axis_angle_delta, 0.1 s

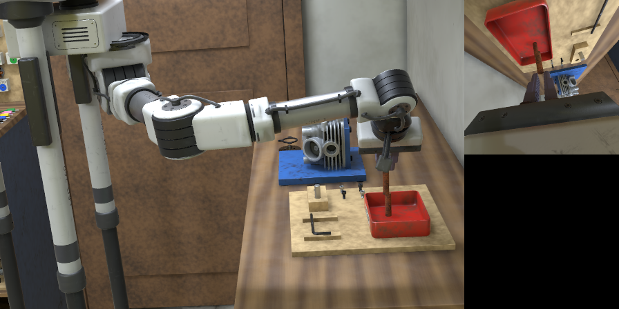R 768 -167 139, -1 62 -78, -100 -1 0, 11. Base. Camera 628 -1573 657, -10 94 -32, 99 8 -8

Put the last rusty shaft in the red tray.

position: 0.6 -1.5 -1.2; rotation: -0.91 -0.29 -0.30 0.4; gripper: 0.9
